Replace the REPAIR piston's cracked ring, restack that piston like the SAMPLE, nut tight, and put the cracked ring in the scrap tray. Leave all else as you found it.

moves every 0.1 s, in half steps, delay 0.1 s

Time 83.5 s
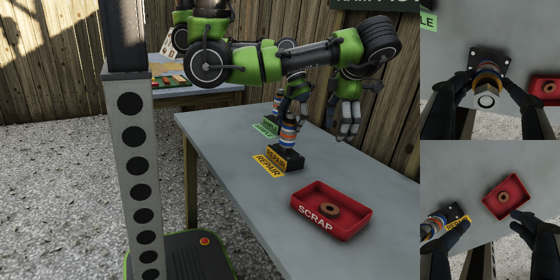C527 R585571412500600498501498400069t500456646i512543646m488542647e500528405 L572587462499600499551499414049t500530651i512465652m488463652e482528508

L474468541t500507495i500495496m500496496
L479488532t500513496i500490496m500492496
Lt500518496i500483497m500484497
Lt500518496i500484498m500485498
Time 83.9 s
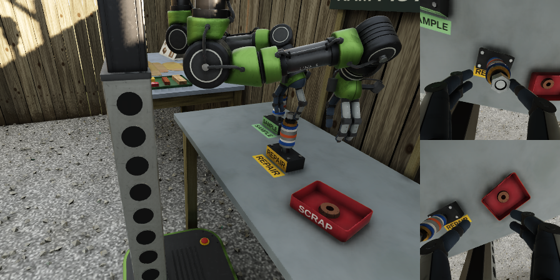C527 R585571412500600498501498400069t500456646i512543646m488542647e500528405 L569580467500600500551499414066t500543647i512461648m488460648e478528510

Lt500515497i500491499m500491499
Lt500505500
Lt500497502
hold
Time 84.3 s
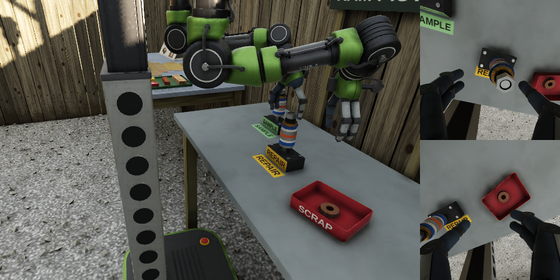C527 R585571412500600498501498400069t500456646i512543646m488542647e500528405 L568580469500600500551500414096t500560644i512447647m488447647e477528510

Lt500496501
L486500504500498500500
L461500508500494500500
L443500519500490500500
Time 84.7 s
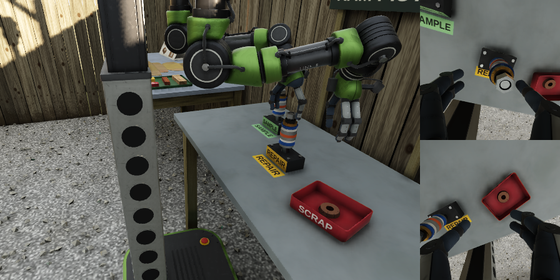C527 R585571412500600498501498400069t500456646i512543646m488542647e500528405 L567580469500600500551500414091t500555645i512447647m488447647e475528511

L438500531500488500500
L452500545500488500500
L477500557501486501500t500493501
L508500558500486500500t500490501
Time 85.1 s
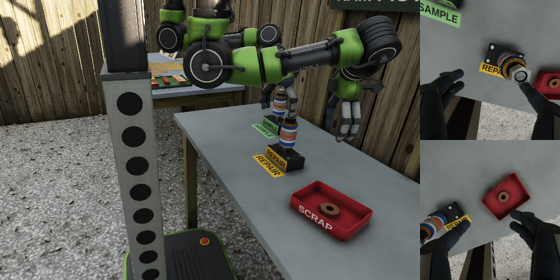C527 R585571412500600498501498400069t500456646i512543646m488542647e500528405 L560580471500600499555500416098t500561644i512447647m488447647e468527513

L541500547501484499500t500490501
L559500520501482499500t500495501
L557500487500482500500
L540500458500484500500t500503500
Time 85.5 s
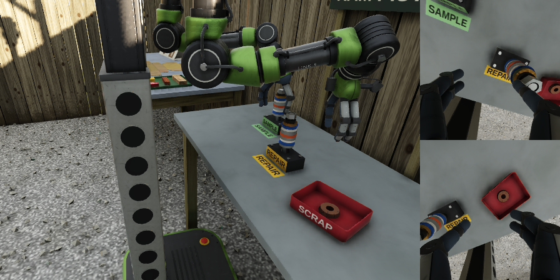C527 R585571412500600498501498400069t500456646i512543646m488542647e500528405 L562580478500600500560500420084t500548646i512447647m488447647e468527512

L513498440500484500500t500506500
L483498437501486499500t500509499
L454498446500488500500t500511499
L433500467500492500500t500507499
